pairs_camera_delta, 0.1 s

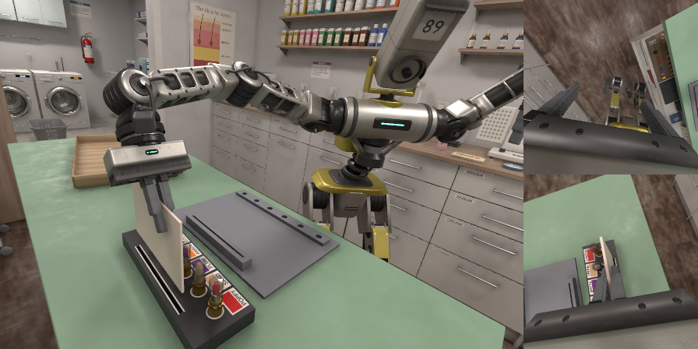R -146 74 402, 28 96 -4, -75 19 -64, 4. L 632 -77 602, -9 92 37, -99 -6 -9, 110. Base. Camera 398, 9 -92 -37

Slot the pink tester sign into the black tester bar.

R: position x=-4 y=+19 z=+6 rotation rx=-0.1 ry=+0.1 rz=+0.3 grip=-4 | L: position x=+0 y=+0 z=+0 | base forward=+0 left=+0 turn_left=+0.0
